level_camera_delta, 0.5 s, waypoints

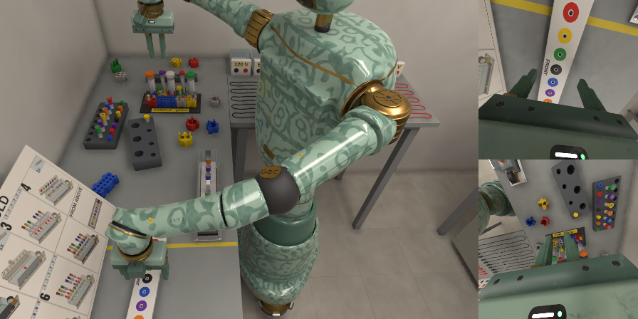R -223 479 900, 0 100 0, -100 0 -6, 22. L -184 750 334, 0 100 0, 100 0 2, 80. Base. Camera 805, 4 72 70, 100 -5 0

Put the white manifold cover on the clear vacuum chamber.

R500500500 L494535503500501500500 B500500500
